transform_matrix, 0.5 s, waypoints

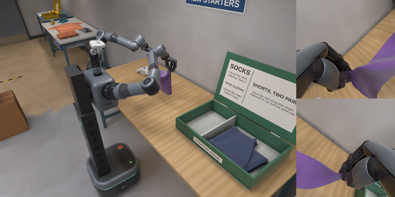R 570 -185 340, 0 1 -100, 100 2 0, 0, tips 14 45 121, 24 52 124, 6 58 125, -13 49 121. L 549 26 346, 1 0 -100, -99 12 -1, 0, tips 16 -44 122, 24 -58 125, 6 -57 125, -13 -49 121. Base. Camera -310 -1376 1076, 40 72 -56, 85 -52 -6
right matrix: -0.025 1.000 -0.003 0.570 1.000 0.025 0.006 -0.185 0.006 -0.003 -1.000 0.340; gripper: 0.000; thumb: 0.014 0.045 0.121; index: 0.024 0.052 0.124; middle: 0.006 0.058 0.125; ring: -0.013 0.049 0.121
left matrix: -0.121 -0.993 0.006 0.549 -0.993 0.121 0.003 0.026 -0.004 -0.005 -1.000 0.346; gripper: 0.000; thumb: 0.016 -0.044 0.122; index: 0.024 -0.058 0.125; middle: 0.006 -0.057 0.125; ring: -0.013 -0.049 0.121
base: 0.000 0.000 0.000

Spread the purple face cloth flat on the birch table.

right matrix: -0.025 1.000 -0.011 0.577 1.000 0.025 0.004 -0.211 0.004 -0.011 -1.000 0.340; thumb: 0.023 0.077 0.102; index: 0.022 0.031 0.113; middle: 0.006 0.044 0.118; ring: -0.013 0.050 0.121
left matrix: -0.073 -0.997 0.008 0.560 -0.997 0.073 -0.004 0.020 0.003 -0.009 -1.000 0.346; thumb: 0.023 -0.078 0.101; index: 0.023 -0.031 0.112; middle: 0.006 -0.044 0.119
